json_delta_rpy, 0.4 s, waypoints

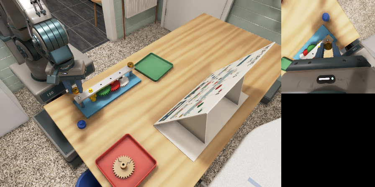R 437 -28 123, 0 1 -100, -68 -73 -1, 25. Base. Camera 885 -177 617, -41 47 -78, 74 68 1

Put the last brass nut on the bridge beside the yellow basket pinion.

{"arm": {"position": {"x": 1.6, "y": -0.7, "z": -30.2}, "grip": 0.00}, "base": {"forward": -0.1, "left": 0.1, "turn_left": 0.0}}
